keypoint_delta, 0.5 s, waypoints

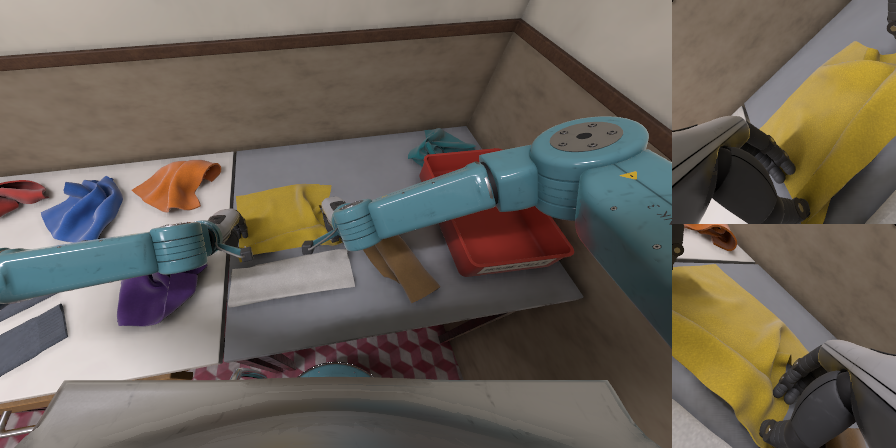R -10 538 327, -5 100 3, -21 -4 98, 28, tips 15 26 124, 21 67 125, 4 71 125. L -224 536 295, 4 100 4, 11 4 -99, 29, tips 15 -23 124, 21 -66 126, 4 -67 125. Base. Head 0 57. Camera 554, 0 84 54, 100 0 0

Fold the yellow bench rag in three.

R501500496502500489497499511t500493500i500502500m500506501 L500502495500501489498500511t501507500i500496500m500496500 B500500500
